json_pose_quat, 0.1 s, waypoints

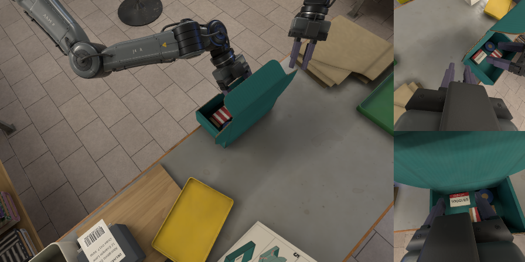R 678 58 96, 73 2 -68, 2 -100 0, 73. L 725 221 154, 40 -58 -71, -81 -59 3, 24. Base. Camera 901 -282 722, -35 22 -91, 65 76 -6
{"right": {"position": [0.678, 0.058, 0.096], "rotation": [0.005, -0.917, -0.006, -0.398], "gripper": 0.073}, "left": {"position": [0.725, 0.221, 0.154], "rotation": [0.184, 0.827, -0.413, 0.333], "gripper": 0.024}, "base": [0.000, 0.000, 0.000]}

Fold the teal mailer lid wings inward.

{"right": {"position": [0.672, 0.023, 0.121], "rotation": [0.026, -0.916, -0.056, -0.397], "gripper": 0.071}, "left": {"position": [0.726, 0.221, 0.155]}, "base": [0.001, 0.000, 0.000]}
